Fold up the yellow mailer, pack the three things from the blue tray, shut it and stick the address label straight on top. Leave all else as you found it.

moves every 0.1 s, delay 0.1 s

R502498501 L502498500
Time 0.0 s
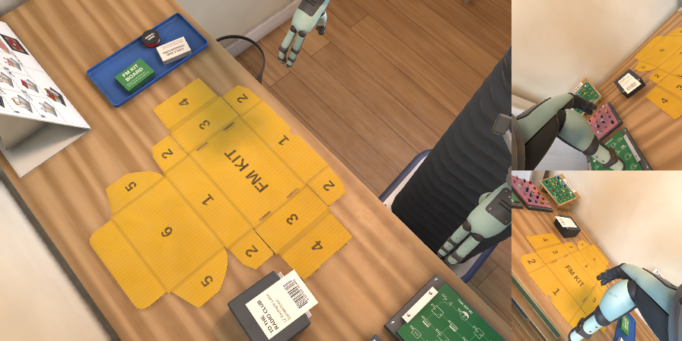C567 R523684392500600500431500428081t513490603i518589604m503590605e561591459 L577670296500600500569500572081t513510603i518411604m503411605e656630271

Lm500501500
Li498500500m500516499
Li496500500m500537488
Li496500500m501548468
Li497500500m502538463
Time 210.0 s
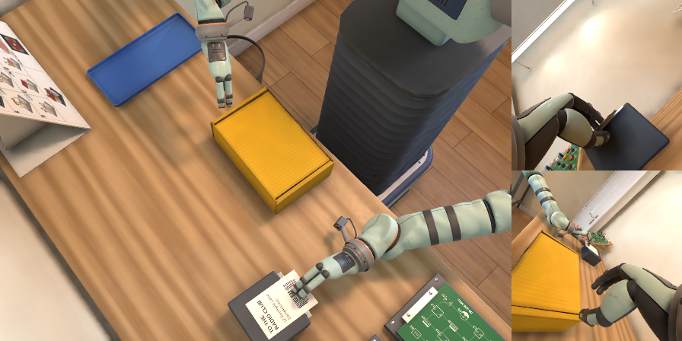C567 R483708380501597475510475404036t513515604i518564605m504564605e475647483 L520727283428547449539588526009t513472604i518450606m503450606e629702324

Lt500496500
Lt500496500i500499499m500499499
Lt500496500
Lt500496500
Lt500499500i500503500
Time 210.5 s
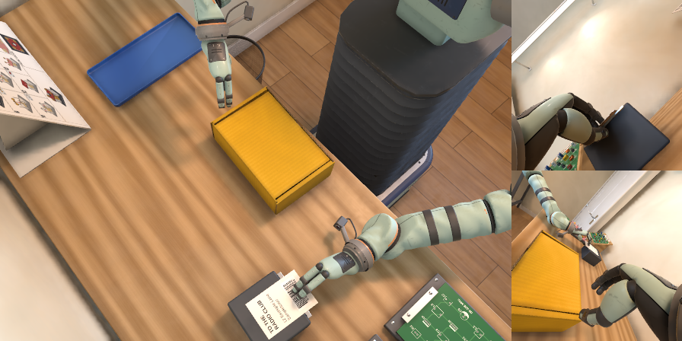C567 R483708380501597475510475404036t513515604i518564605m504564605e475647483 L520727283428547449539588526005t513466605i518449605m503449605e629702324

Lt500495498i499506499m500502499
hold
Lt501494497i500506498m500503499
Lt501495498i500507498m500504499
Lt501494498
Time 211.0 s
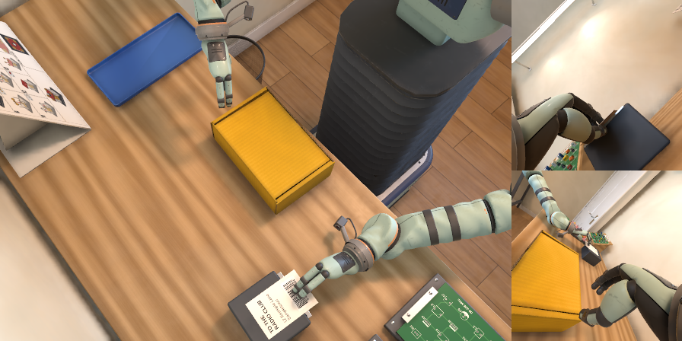C567 R483708380501597475510475404036t513515604i518564605m504564605e475647483 L520727283428547449539588526000t513463603i518451605m503450605e629702324

Li499508497
Lt501492497
Li499509497m501504499
L502498502t501491496i500509496m501505498
R502499499 L505495504t501490496i500510496
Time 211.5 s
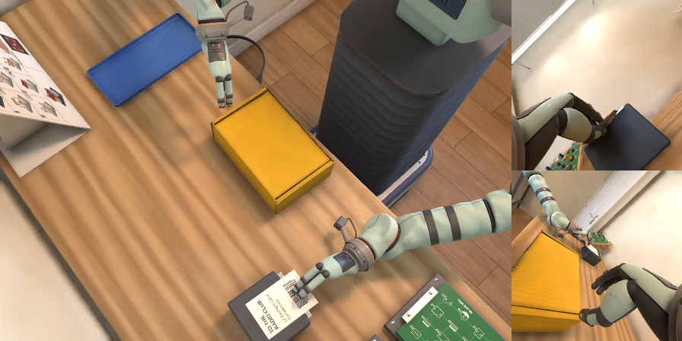C567 R483708380501597475510475404036t513515604i518564605m504564605e475647483 L520727283428547449538589526000t513463603i517452605m503451605e629702324

R503498499 L509490507t501489496i500511496
L513483510499500501500t501488495m500505498
L516474511498500503500t501488495i499510496
L513467509498500504500m500505498e514489495
L511462508498500503500
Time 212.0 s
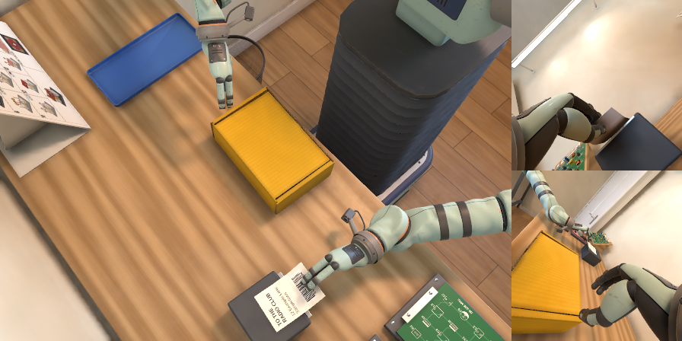C567 R484707380501597475510475404036t513515604i518564605m504564605e475647482 L525718287427544448536590525000t513462603i518454605m504452605e637699322

L510461508498500503500
L505466517
R501499501 L497472531499500501500e500497498
L490483542e489506502
L485495548e481517508
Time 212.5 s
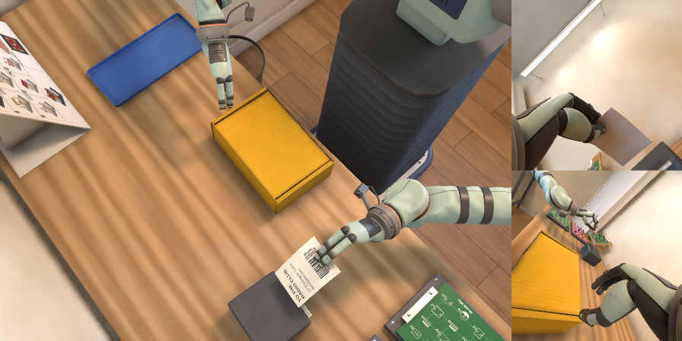C567 R484708380501597475510475404036t513515604i518564605m504564605e475647482 L527701298425541447533591523000t513462603i518454605m504453605e640697321

L482501549e476523512
L481502549500499500500e473524516
L482502549e472524518
L483501550e471523521
L483501550e470522523
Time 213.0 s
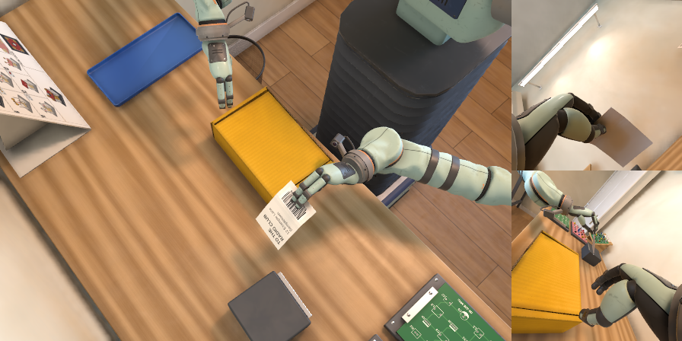C567 R483708380501597475510475404036t513515604i518564605m504564605e475647482 L517702325426541446533591524000t513462603i518454605m504453605e626710331

L482501550e469519526
L482502549500499500500e469517528
L483501548e469515530
L485501543e474512527
L488501535e479508523
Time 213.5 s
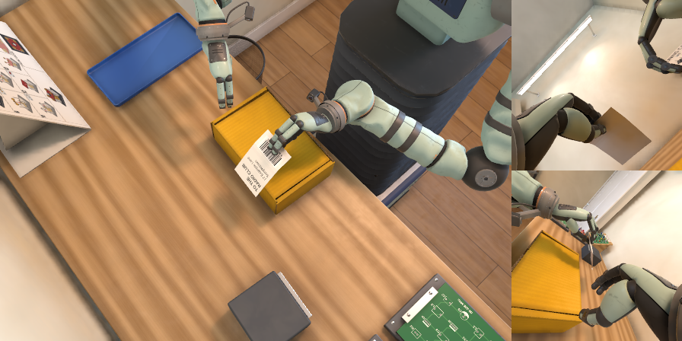C567 R483708380501597475510475404036t513515604i518564605m504564605e475647482 L506703352427541445533591524000t513462603i518454605m504453605e610719346

L494500521e487504514
L499498507e495500504
hold
hold
hold
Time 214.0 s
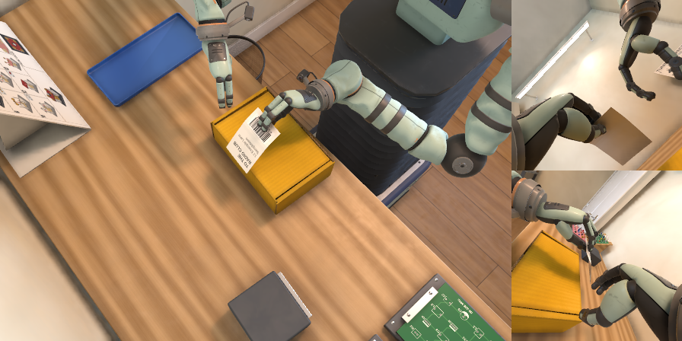C567 R483708380501597475510475404036t513515604i518564605m504564605e475647482 L504704360427541445533591524000t513462603i518454605m504453605e606720350

hold
hold
L502499499
hold
hold
L504501502501499502500
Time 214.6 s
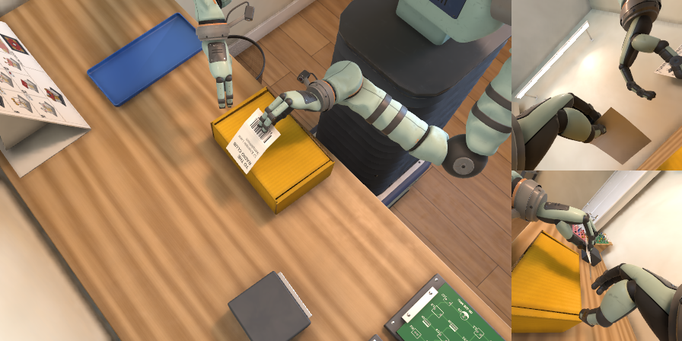C567 R483708380501597475510475404036t513515604i518564605m504564605e475647482 L504704359427541446533591524000t513462603i518454605m504453605e607720350

L507504504503498503500
L509505506
L511507507
L511508507
R502499499 L511509507
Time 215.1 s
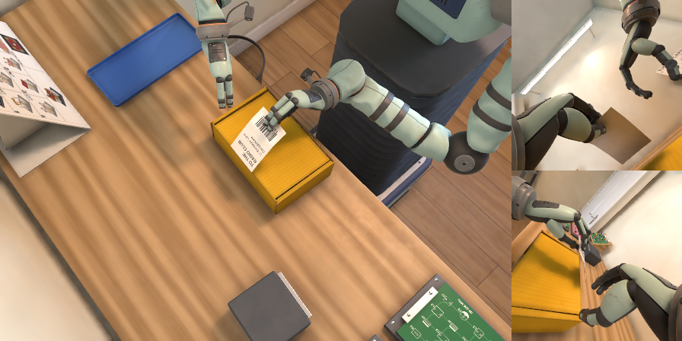C567 R483708380501597475510475404036t513515604i518564605m504564605e475647482 L508707362427540445530591527000t513462603i518454605m504453605e610723353

R505501493502497501500 L510509507t503489495m500505497
R509503487504493503500 L510510506
R512505480505490504500 L509510505
R514507476506487505500 L509511505
R515508475507487505500 L508511505e505501501
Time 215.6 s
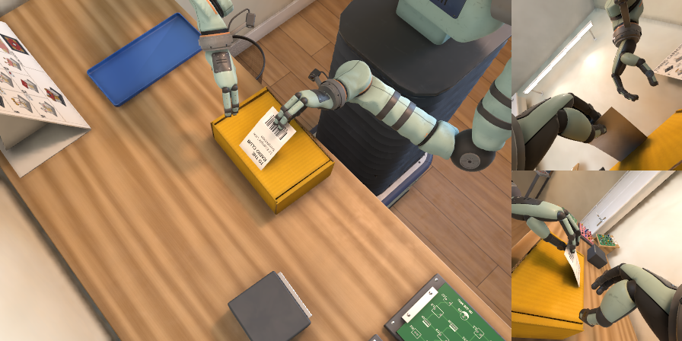C567 R487710374500598482523482404036t513515604i518564605m504564605e474649470 L512713366427540445530591527000t513462603i518454605m503453604e615726356

R516508475507487505500 L507511504
R515508475507487505500 L506510504
R515509477506488504500 L505509503
R514511482505489502500 L503506502
R512513487503491501500 L502502501
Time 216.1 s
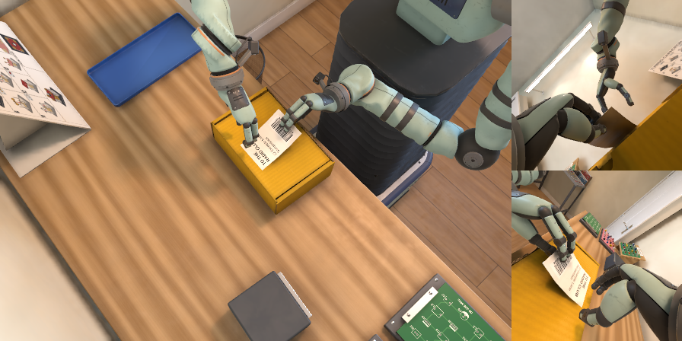C567 R494716360495600494546497412036t513515604i518564605m504564605e478655451 L515720368427540445530591527000t513462603i518454605m503453604e617726357

R510513491502494499500 L502500501
R509514494502495498500
R507512496501495498500
R506509497501496498500
R504504499
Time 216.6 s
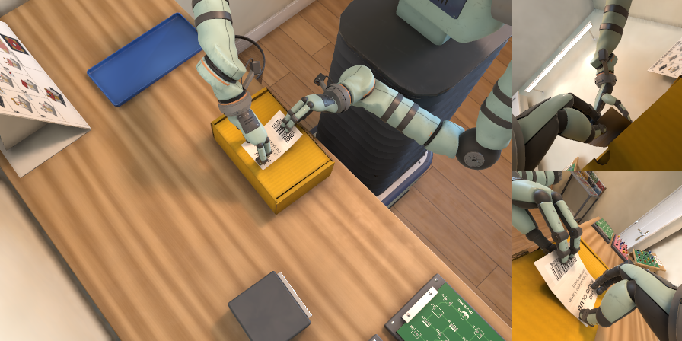C567 R499724356499600498557499418037t512514604i518563605m504564605e480662445 L516720368427540445530591527000t513462603i518454605m503453604e618726357

R502504500
Rt501503500i500502500m500501500
hold
Rt501504500
hold
Rt501505500i500503500
R501506501m500502501
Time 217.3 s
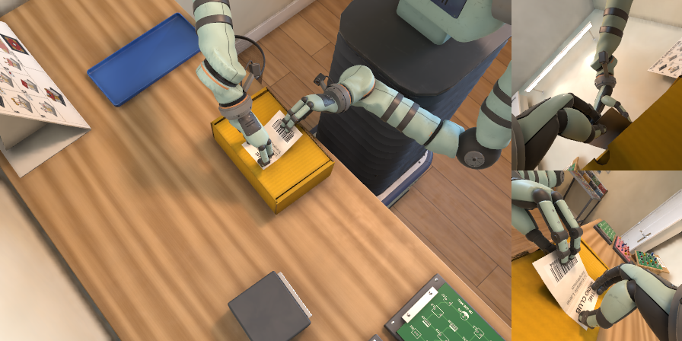C567 R499724356499600499558500418039t512512604i518563605m504563605e480662444 L515720368427540445530591527000t513462603i518454605m503453604e618726357

R502508501t502506501
R503508502 L500499500
R505508504t502505500e499502501
R508508506t502507499i500496500m500499500
R511508508t504510499i500494500m500497500
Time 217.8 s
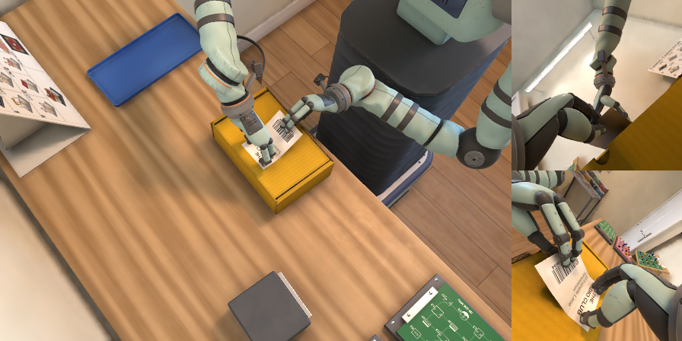C567 R501724357498600498558500418039t508513604i518565605m503564605e480660445 L515720368427540445530591527000t513462603i518454605m503453604e618727357

R512508509t505508499m500498500 L500499499
R511508510i500497500
R508507508t505502500i501500500m500501500 Lt501489496i499510496
R506507506t504499501 L500499499
R505507504t503497501i502501500m500502500
